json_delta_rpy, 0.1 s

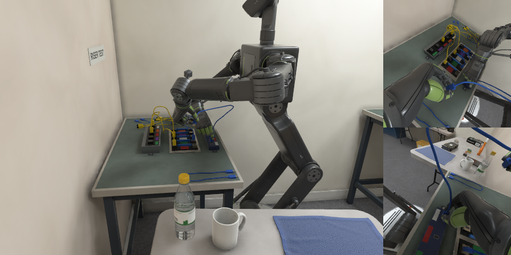R 273 29 62, -34 -1 -94, 2 100 -2, 0, tips 15 39 124, 16 58 125, 7 45 62, -10 43 56, -22 42 51. L 381 170 203, -64 -35 -68, -71 60 37, 12, tips 13 -31 125, 24 -57 126, 7 -59 125, -10 -43 56, -22 -42 51. Base. Camera 500 1186 553, -10 -93 -35, -99 11 -1

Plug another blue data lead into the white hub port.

{"right": {"position": {"x": -0.3, "y": -0.4, "z": -2.2}}, "left": {"grip": 0.00}}
